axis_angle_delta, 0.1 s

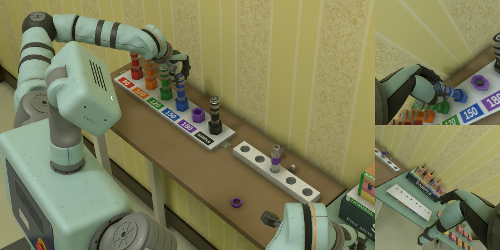R 316 -471 329, 0 0 -100, 100 0 0, 81, tips 13 -10 103, 18 89 104, 3 90 105. L 527 338 123, -1 0 -100, -96 -28 1, 21, tips 13 -22 105, 20 -56 106, 5 -56 105. Base. Camera -212 -875 1237, 39 63 -67, 82 -57 -5

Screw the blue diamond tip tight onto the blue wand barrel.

right position: 0.0 0.0 0.0; rotation: -0.97 -0.18 -0.14 0.1
left position: 0.0 0.0 0.0; rotation: -0.02 0.00 -1.00 27.2; gripper: 0.6; thumb: 0.0 -1.0 -0.3; index: 0.0 0.6 -0.2; middle: 0.0 0.5 -0.2
base: 0.0 0.0 0.0
